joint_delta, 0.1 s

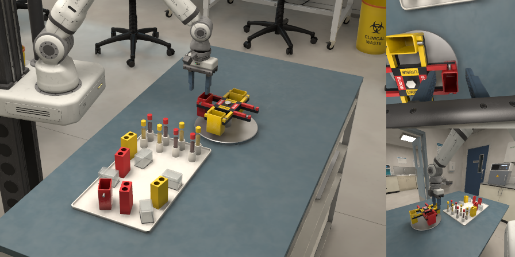R joints -7 29 108 1 43 110, 562 67 156, 0 1 -100, -97 23 0, 50. Torso joints 570. Base. Camera 920 -1674 1093, -18 83 -53, 97 23 3

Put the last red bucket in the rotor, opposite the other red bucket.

R558474538494492416500 B500500500
